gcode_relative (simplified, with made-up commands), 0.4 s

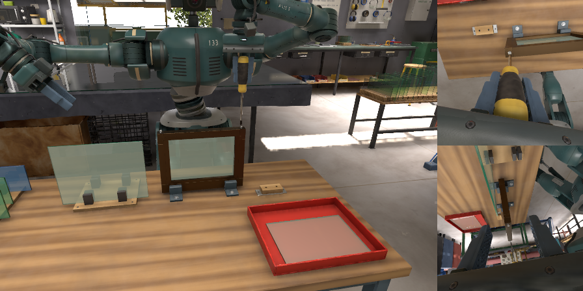R 391 -376 1077, -9 65 -76, -99 -14 0, 53. L 389 104 1125, 2 0 -100, -32 -95 -1, 29. Base. Camera 1179 -112 1279, -90 17 -41, 18 98 1

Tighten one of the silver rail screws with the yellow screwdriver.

T2 G91 G1 X0.8 Y-1.2 Z2.6 A0.0 B-0.1 C48.5 S1.2
